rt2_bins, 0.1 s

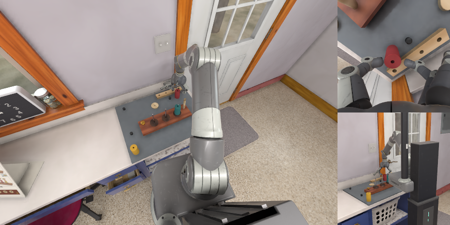R 730 -124 859, 2 3 -100, 56 83 4, 50, tips 0 -38 160, 30 125 157, 0 36 162, -30 122 160. Base. Head -15 56. Camera 10 138 1661, 55 -14 -83, -25 -97 0

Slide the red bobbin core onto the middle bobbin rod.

0 129 128 123 128 128 128 171 128 128 128 128 128 128 128 128 128 128 128 128 128 128 128 128 128
